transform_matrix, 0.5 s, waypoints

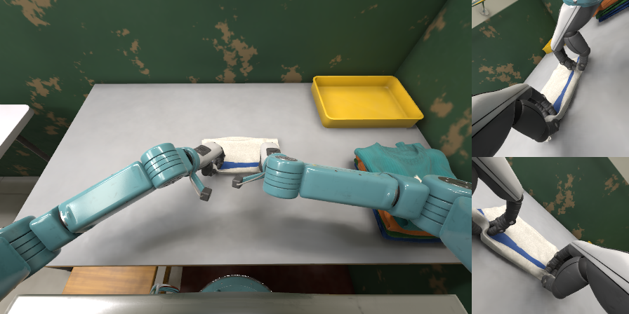R 462 -83 13, 11 -1 -99, 99 -10 11, 3, tips 16 41 120, 21 57 123, 4 62 123. L 460 62 14, 9 -5 -99, -87 48 -10, 7, tips 17 -40 121, 21 -60 123, 4 -64 124. Base. Head 0 56. Camera 153 0 532, 56 0 -83, 0 -100 0
right matrix: 0.100 0.989 0.105 0.462 0.995 -0.099 -0.006 -0.083 0.005 0.106 -0.994 0.013; gripper: 0.003; thumb: 0.016 0.041 0.120; index: 0.021 0.057 0.123; middle: 0.004 0.062 0.123
left matrix: -0.481 -0.873 0.087 0.460 -0.877 0.478 -0.049 0.062 0.001 -0.100 -0.995 0.014; gripper: 0.007; thumb: 0.017 -0.040 0.121; index: 0.021 -0.060 0.123; middle: 0.004 -0.064 0.124
base: 0.000 0.000 0.000
head: 0.000 0.980

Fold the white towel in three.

right matrix: 0.100 0.990 0.101 0.467 0.995 -0.100 -0.007 -0.084 0.003 0.102 -0.995 0.009; thumb: 0.016 0.041 0.122; middle: 0.004 0.060 0.124
left matrix: -0.480 -0.873 0.087 0.465 -0.877 0.478 -0.049 0.060 0.001 -0.099 -0.995 0.011; gripper: 0.002; thumb: 0.016 -0.043 0.121; index: 0.021 -0.058 0.123; middle: 0.004 -0.060 0.124
head: 0.001 0.978
